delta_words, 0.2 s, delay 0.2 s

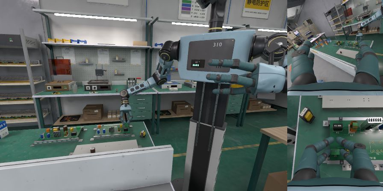R -118 442 896, 12 80 -59, -98 0 -20, 2, tips 19 -9 129, 19 9 129, -19 18 131, -19 -17 131. L 204 47 378, -82 7 57, 54 43 72, 112, tips 19 66 131, 19 -66 131, -19 -66 131, -19 66 131. Base. Camera 500, 0 25 97, 100 -2 0

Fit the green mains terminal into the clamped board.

R left 1 down 3 open 23t500486502i500514502m500504500r500495500 L right 0 B500500500
